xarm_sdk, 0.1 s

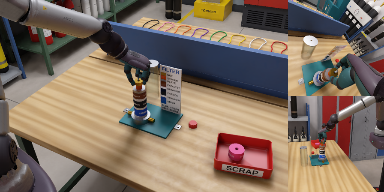R 601 107 179, -1 2 -100, 78 -62 -2, 12, tips 17 28 124, 15 65 125, 6 45 62, -10 43 56, -22 42 51. Base. Camera -23 -532 762, 58 57 -59, 68 -73 -5
arm.set_servo_cartesian([600.8, 107.0, 179.0, -178.8, -0.2, 51.7])
arm.set_gripper_position(108)
arm.move_thumb(17.3, 27.9, 124.0)
arm.move_index(15.1, 64.8, 124.7)
arm.move_middle(6.3, 45.4, 62.4)
arm.move_ring(-10.1, 43.3, 55.9)
arm.move_little(-21.8, 41.6, 51.3)
base.move(0.0, 0.0, 0.0)

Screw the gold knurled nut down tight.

arm.set_servo_cartesian([600.2, 110.7, 181.2, -179.9, 0.1, 12.2])
arm.set_gripper_position(0)
arm.move_thumb(19.8, 46.5, 118.6)
arm.move_index(18.5, 47.9, 119.7)
arm.move_middle(6.3, 44.6, 63.0)
arm.move_ring(-10.2, 43.6, 55.6)
arm.move_little(-21.1, 40.8, 52.1)
base.move(0.0, 0.1, 0.0)
